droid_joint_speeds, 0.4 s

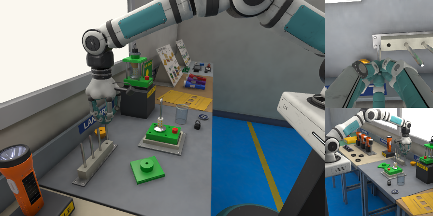R joints -4 57 57 0 66 -24, 762 47 120, 0 0 -100, 88 47 0, 4, tips 0 -7 148, 9 -1 147, 6 9 147, -7 9 147, -9 -3 147. Torso joints 657. Camera 492 548 428, 13 -89 -43, -98 -17 5

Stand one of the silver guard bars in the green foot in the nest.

[0.00, -0.01, -0.01, 0.00, 0.02, 0.00, 1.00, 0.000, 0.000, 0.000, 0.002, -0.001, 0.002, 0.000, 0.001, 0.003, 0.000, 0.002, 0.000, -0.003, 0.000, 0.002, 0.000]
